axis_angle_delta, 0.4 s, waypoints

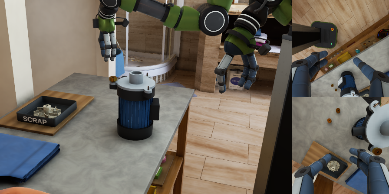R 446 -478 255, -1 1 -100, 11 99 1, 45, tips 0 -31 146, 12 31 147, -12 30 147. L 306 26 284, 0 0 -100, 100 2 0, 63, tips 0 41 145, 12 -39 146, -12 -40 146. Base. Camera 951 617 588, -49 -78 -38, -86 52 4

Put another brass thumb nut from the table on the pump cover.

right position: -9.6 -3.8 -14.1; rotation: -0.02 -0.02 1.00 23.2; gripper: 4.5; thumb: 0.0 -0.1 0.0; index: 0.0 0.0 0.0; middle: 0.0 0.0 0.0
left position: -0.1 0.0 0.0; rotation: -0.28 -0.96 -0.01 0.1; gripper: 6.4; thumb: 0.0 0.0 0.0; index: 0.0 0.0 0.0; middle: 0.0 0.0 0.0
base: 0.0 0.0 0.0
